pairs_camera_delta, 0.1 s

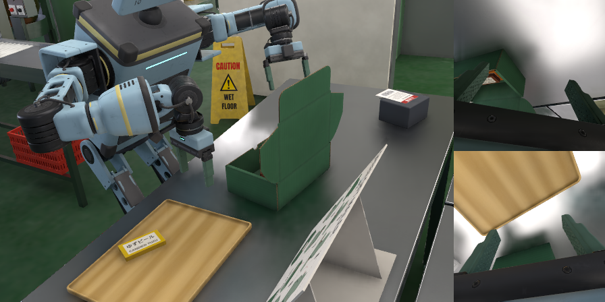R -74 56 1137, 9 87 48, -66 -31 69, 89. L 198 -214 1473, 19 98 5, 96 -20 18, 110. Base. Camera 710, -8 -87 -48

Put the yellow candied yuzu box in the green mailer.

R: position x=-51 y=+25 z=-33 rotation rx=+0.2 ry=+2.3 rz=+1.5 | L: position x=+0 y=+0 z=+0 grip=+1 | base forward=+0 left=+0 turn_left=+0.0
